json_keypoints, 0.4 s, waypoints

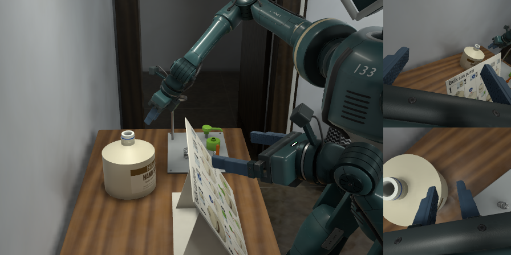R 489 -470 200, 42 -34 -84, -63 -78 0, 30. L 440 195 437, 59 -78 -19, -80 -60 -2, 110. Base. Camera 694 850 821, -22 -87 -44, -97 24 1
{"right": {"points": [438.8, -429.4, 301.1, 504.5, -450.7, 199.8, 473.3, -489.2, 199.8]}, "left": {"points": [368.7, 288.6, 459.7, 388.2, 155.7, 435.6, 491.9, 234.1, 438.0]}, "base": [0.0, 0.0, 0.000]}

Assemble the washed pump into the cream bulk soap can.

{"right": {"points": [339.0, -438.9, 259.1, 384.6, -482.2, 153.9, 339.5, -503.1, 154.8]}, "left": {"points": [368.7, 288.7, 459.7, 388.3, 155.8, 435.6, 492.0, 234.2, 438.0]}}
